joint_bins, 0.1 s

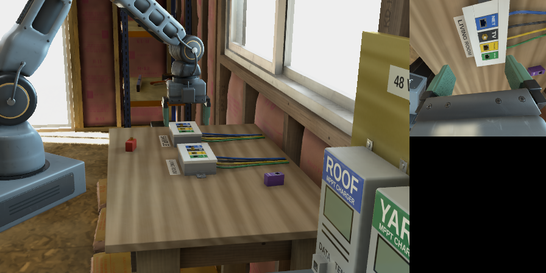R joints 31 24 107 0 49 109, 438 -223 134, 1 0 -100, 64 -76 0, 94. Torso joints 526. Base. Camera -656 -914 480, 83 48 -29, 50 -86 1

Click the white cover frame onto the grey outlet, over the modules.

128 128 128 128 128 128 255 128 128 128 128
